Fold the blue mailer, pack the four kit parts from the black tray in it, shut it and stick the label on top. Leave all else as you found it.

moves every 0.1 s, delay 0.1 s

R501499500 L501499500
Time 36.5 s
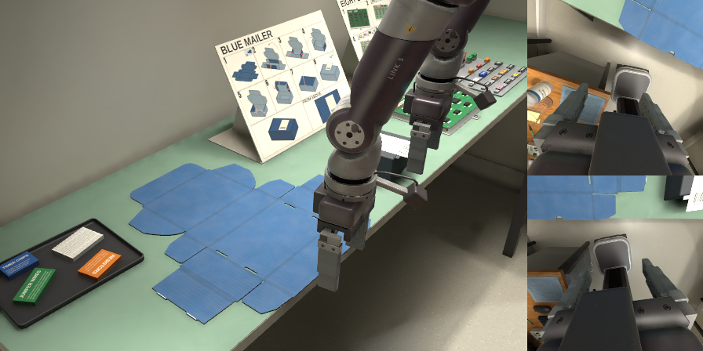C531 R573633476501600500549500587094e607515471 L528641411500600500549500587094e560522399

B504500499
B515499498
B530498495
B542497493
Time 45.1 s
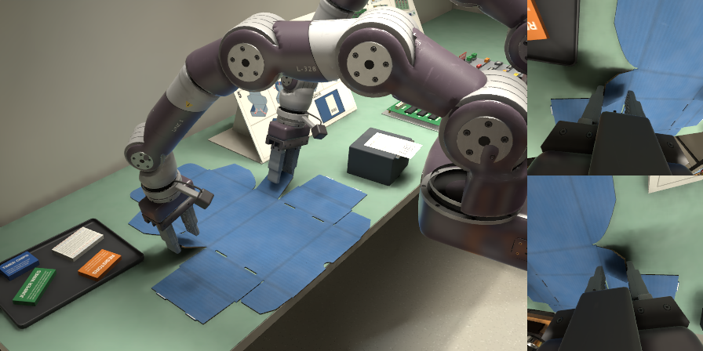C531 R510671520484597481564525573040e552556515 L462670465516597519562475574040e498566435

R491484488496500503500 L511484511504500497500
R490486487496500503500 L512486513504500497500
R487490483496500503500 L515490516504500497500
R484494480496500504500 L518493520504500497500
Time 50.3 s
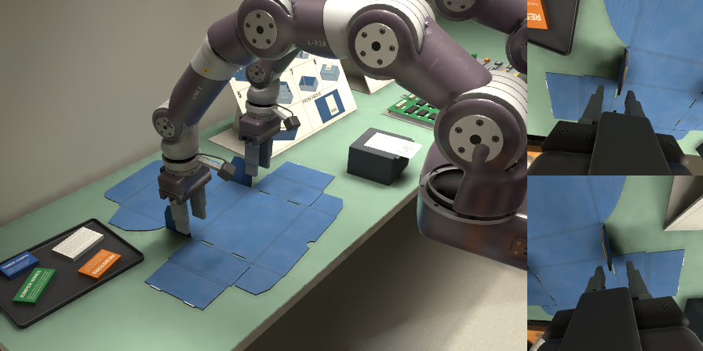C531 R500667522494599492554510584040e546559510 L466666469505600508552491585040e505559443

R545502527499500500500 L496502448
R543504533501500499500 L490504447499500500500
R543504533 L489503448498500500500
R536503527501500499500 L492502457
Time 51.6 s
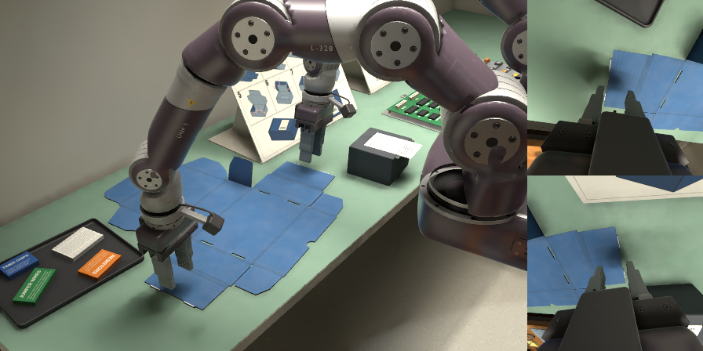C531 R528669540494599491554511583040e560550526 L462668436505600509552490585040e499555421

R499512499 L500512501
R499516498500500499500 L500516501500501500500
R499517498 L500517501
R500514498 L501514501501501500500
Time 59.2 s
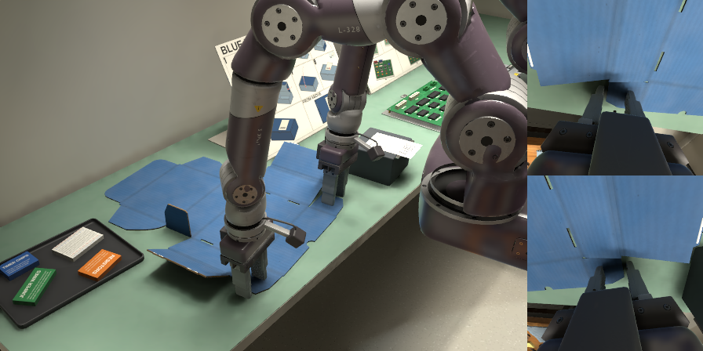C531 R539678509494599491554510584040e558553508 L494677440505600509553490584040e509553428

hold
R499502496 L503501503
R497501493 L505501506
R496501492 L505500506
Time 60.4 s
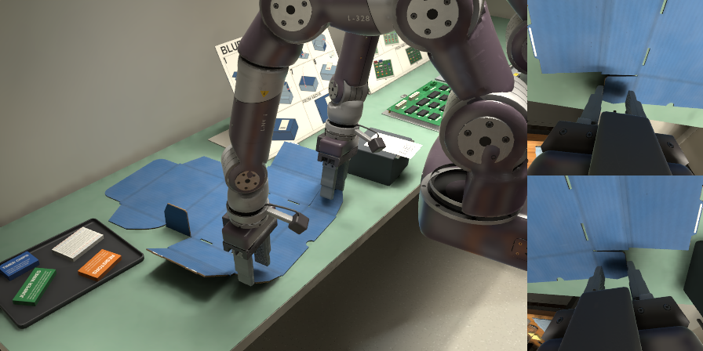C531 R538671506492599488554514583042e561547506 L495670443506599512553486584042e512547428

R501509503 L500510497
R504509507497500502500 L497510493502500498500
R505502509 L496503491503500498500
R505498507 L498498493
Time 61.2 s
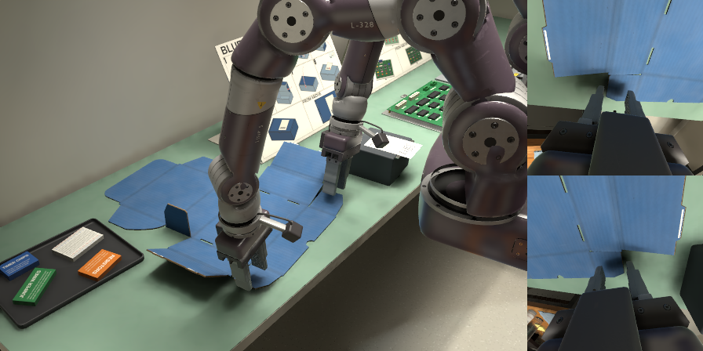C531 R539672509488598483553521582040e565549510 L494672439510598518552479583040e511550422

hold
R501503499499500500500 L501503501
R500507498 L502507502501500499500
R499509498499501501500 L502508503
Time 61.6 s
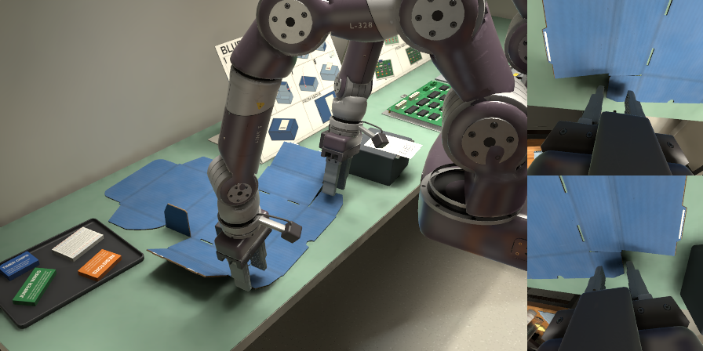C531 R539673509488598482553521582040e565550510 L494672440511598518552479583040e511550423

R499508497499501501500 L501507503501500499500
R499504495 L503504504
R498499494 L504500505
R497491494498500501500 L504491506501500500500
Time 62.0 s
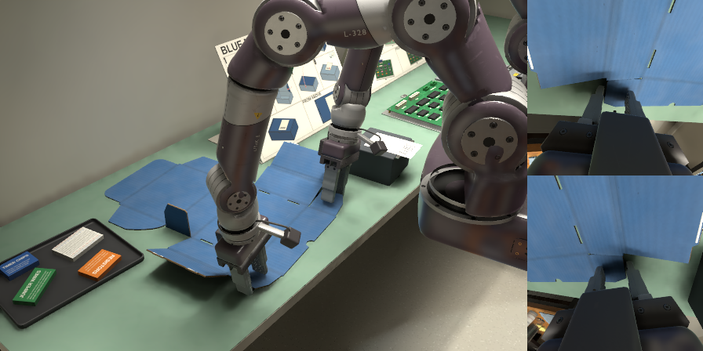C531 R538676507488597481554523581040e565553510 L495676441512597519552477582040e510554423

R496484493497500502500 L506484507503500498500
R494481490496500503500 L509481510504500497500
R492481487495500504500 L510481512505500496500
R491481485495500504500 L510481514505499497500
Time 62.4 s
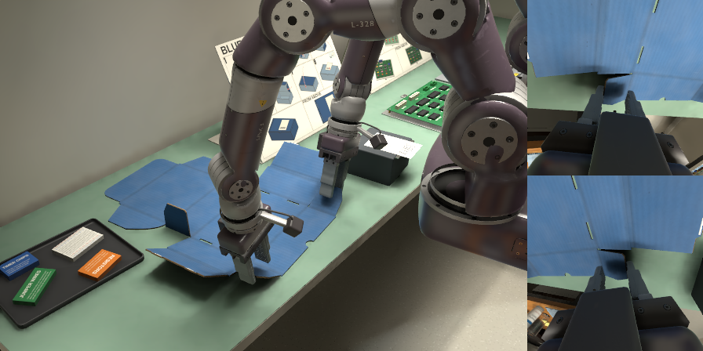C531 R537671505486597478553526581041e566549508 L496670444514597522552474582040e512549424

R490482483495500503500 L511483517505500497500
R489488480495500503500 L514488520505500497500
R486493477495500503500 L516494523505500497500
R485500476496500502500 L516500524504500497500
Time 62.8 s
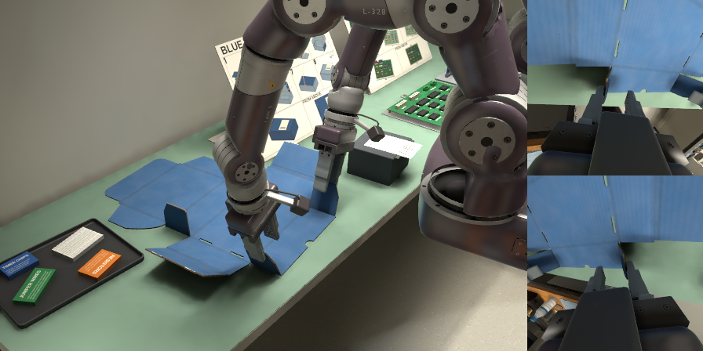C531 R532664497481594472552534579041e568545504 L501663451518594528550467580040e516545425

R485506477497499502500 L515506523503500498500
R487514479 L513514520
R490519483 L511519516
R494519489500501500500 L507519510500500501500
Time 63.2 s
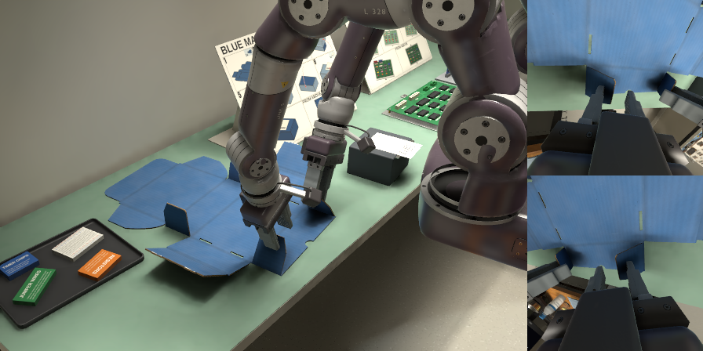C531 R525667488479592468550538578040e564549499 L507666461521593532549462578040e518548431

R498515495 L504515505
R500509498 L503508502
R502501501 L501501499
R505491506502500499500 L498491494498500501500
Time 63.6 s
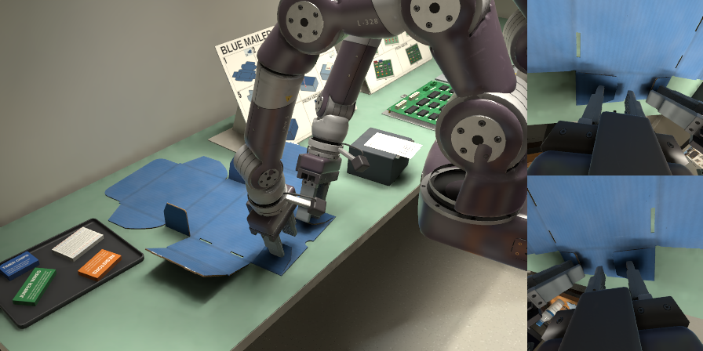C531 R523674484480593468551538577040e562556497 L509673465520593532549462578040e518554434

R509484512505500497500 L493484488495500503500
R514482521509500495500 L487482479491500506500
R519484528512500492500 L483484472488500508500
R517489525512500492500 L485489475488500507500
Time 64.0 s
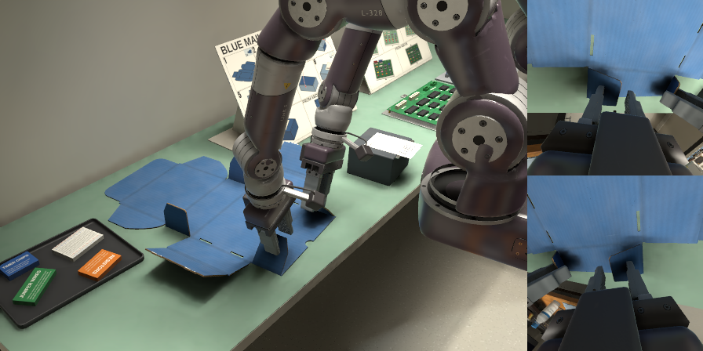C531 R527668490483595475553530580040e562548498 L506667459515596525551471581040e518547433

R513495518509500494500 L489494482491500505500
R507498510505500497500 L494497490495500503500
L499499496
hold
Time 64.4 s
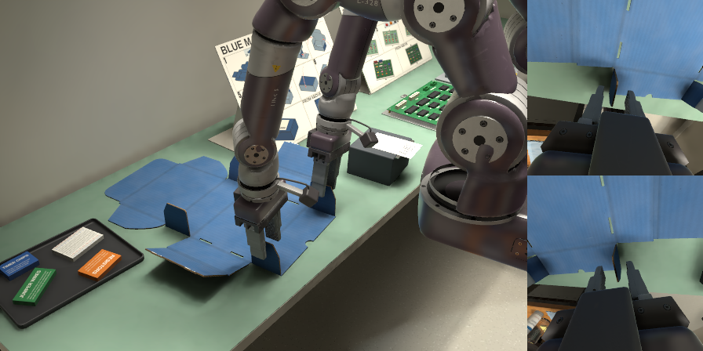C531 R532665498491599487554515582040e559542500 L500664451508599513552485584040e517542433

hold
hold
hold
R492500505501500499540 L496500503499500501497
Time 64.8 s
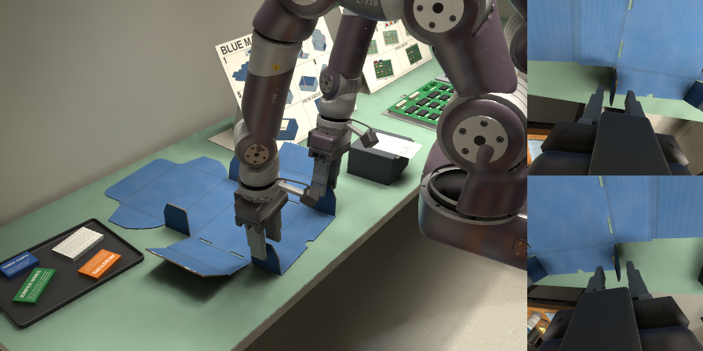C531 R532665498492599488554515583040e559542500 L501664451508599512553486584040e517542433

R481500510502499499540 L490500506
R469501513502494500540 L481502512499500501500
R462502512503488501520 L474503517498500502500
R468503502503478505500 L470503520498500502500
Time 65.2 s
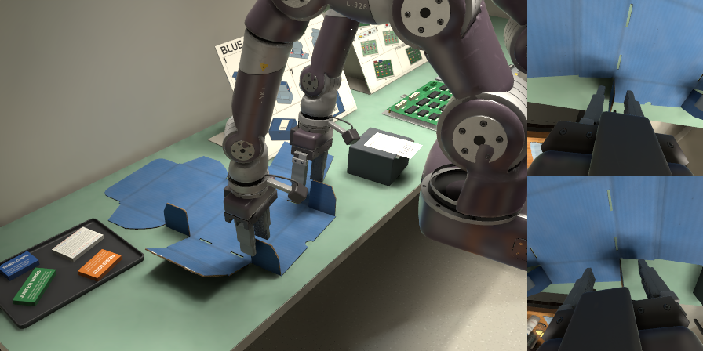C531 R521666503493599490549512586090e553543501 L494665455506599510553488584037e514543435

R477503491501470508500 L469502521498500502500
R483503486501467509500 L469502521498500503500
R484503484501467510500e496510495 L468502521498500503500
R484503485500467509500 L468502521498500503500
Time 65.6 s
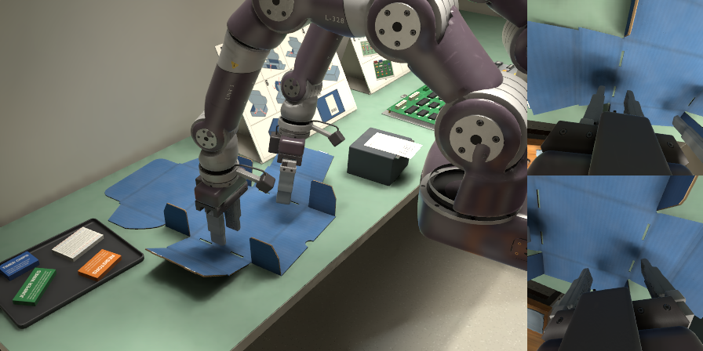C531 R511668499487598488505513599090e550548500 L480667464503600507553492584037e510549441

R483503485500467509500 L467503521498500503500
R483503484500467509500 L467503522499500503500
R484503485501467510500 L469503521499501503500
R485503485501466510500 L470502520498501503500
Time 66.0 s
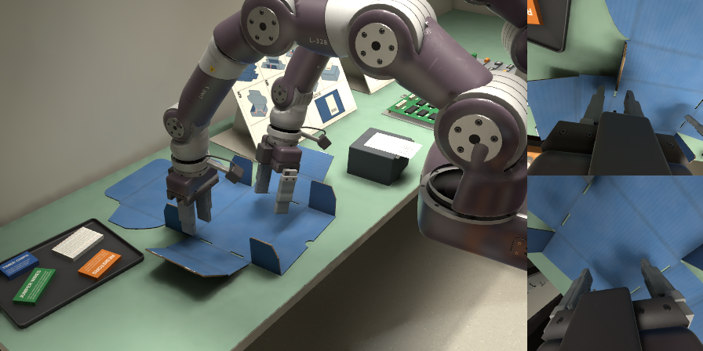C531 R503670492483597480455510589090e549553497 L465668474500600504553497584037e506559445

R486503485500467509500 L472502519
R486507485500472507500 L479502515499500502500
R488512486500479506500 L487501509
R493514490500489504500 L494499504
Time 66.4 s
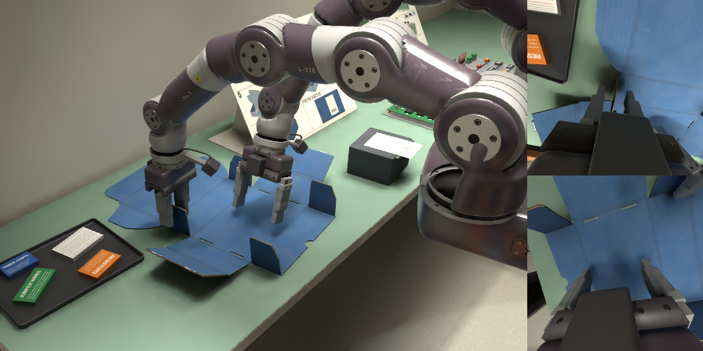C531 R496673486482595473420502560090e548560496 L454670481498600501554500584037e503571449

R498514495 L499499501
R501511499500500501500
R502508500
R502508500
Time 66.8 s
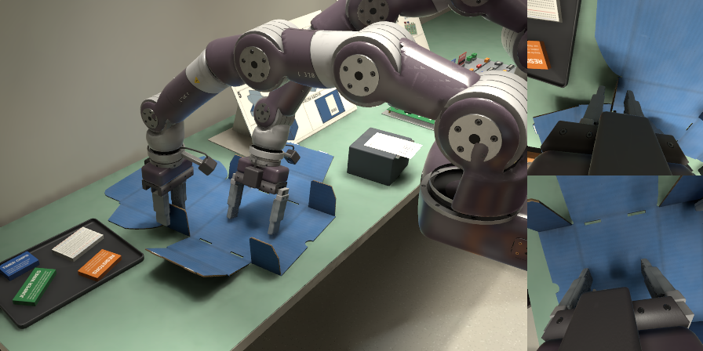C531 R495677484481594471416500554090e547567495 L453669481497600502554500584037e503573449

hold
hold
hold
R502508500 L501499500500500500495
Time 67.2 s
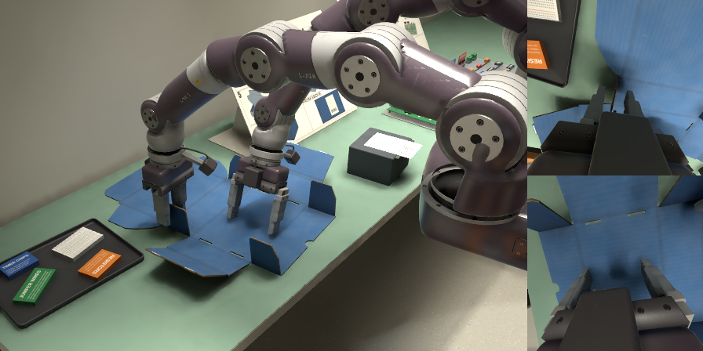C531 R495677484482594471416500554090e546567495 L453670481497600502554500584037e503574449

hold
L500499500500500500495
hold
L500500500500500500495
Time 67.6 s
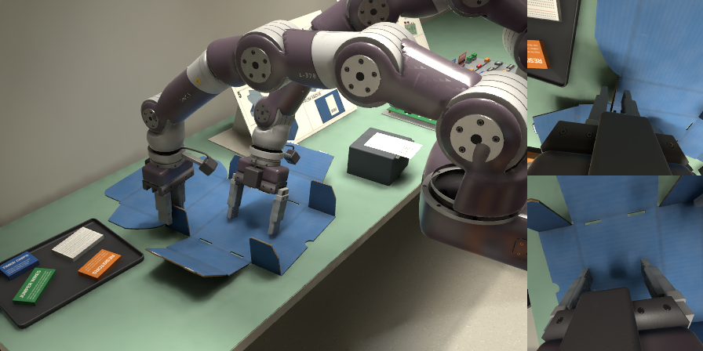C531 R495677484482594471416500554090e546567495 L453669481497600502554500584027e503574449

hold
L500499500500500500495
hold
L501499501500500500495
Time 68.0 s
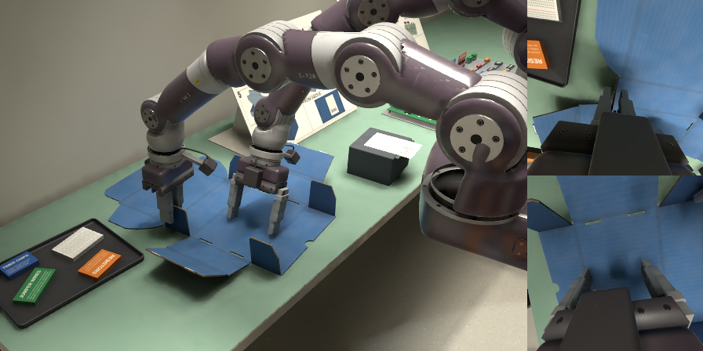C531 R495677484482594471416500554090e546567495 L453670481497600502554500584017e503574449

hold
L500500500500500500497
hold
L500499500500500500497
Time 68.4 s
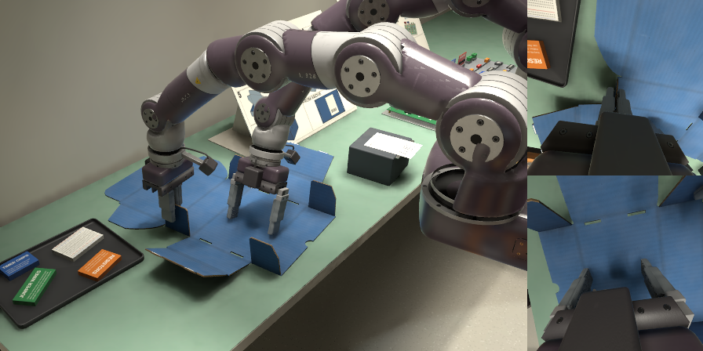C531 R495677484482594471416500554090e546567495 L453670482497600502554500584008e503574449

hold
hold
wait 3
L501498499
L505494497
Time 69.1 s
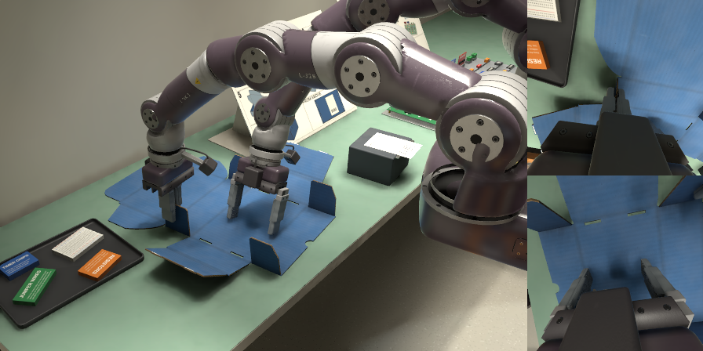C531 R495677484482594471416500554090e546567495 L453670482497600502554500584006e503574449

L510490494500500501500
L514488492500500502500
L515487491502500503500
L514489492505500507500
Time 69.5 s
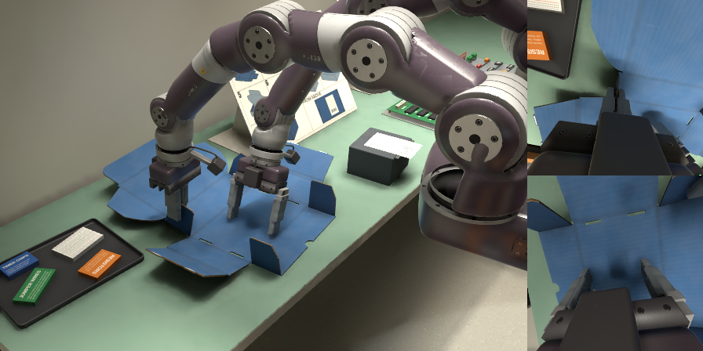C531 R495677484482594471416500554090e546567495 L457667479494600504554500584007e504566448

L512491492507500511500
L512493493509500514500
L512495494510500514500
L512496494510500514500
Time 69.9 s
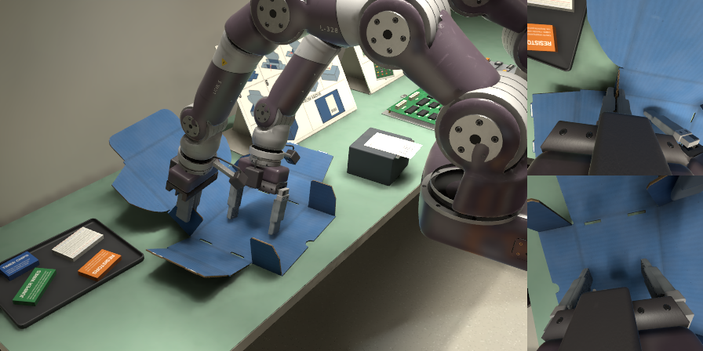C531 R495677484482594471416500554090e547567495 L462665476475595516554500584007e509554445

L512497493509501513500
L514500492506501510500
L517503492503500505500
L519508490
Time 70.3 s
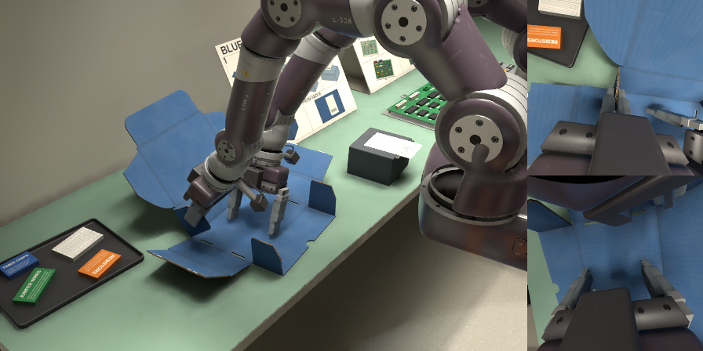C531 R495677483482594471415500553089e546567495 L466665473458586528554499584007e512552443

L518513490
L516516491
L511517494
L505514497
